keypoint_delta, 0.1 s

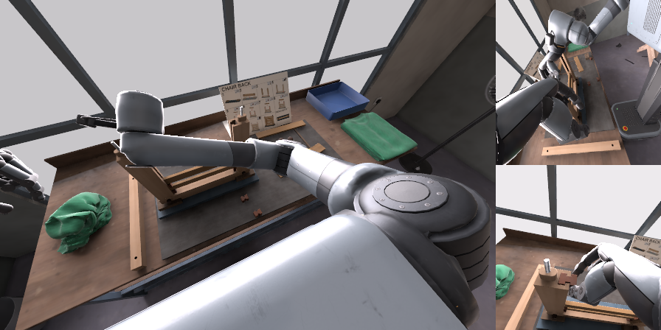R -307 376 324, -39 91 -15, -19 8 98, 7, tips 16 30 123, 25 61 125, 6 45 63, -14 43 56. L -439 299 128, 14 95 -27, -76 -7 -64, 18, tips 17 -22 123, 26 -70 125, 6 -44 75, -13 -41 67. Base. Head -24 55. Camera 742, 0 82 57, 100 0 0

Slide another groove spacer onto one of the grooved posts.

R500506500498501507501500493t505520494i498479491m500500500r500500500 L500500500503500503496500497t500500500i500500500m500500499r500500500 B500500500
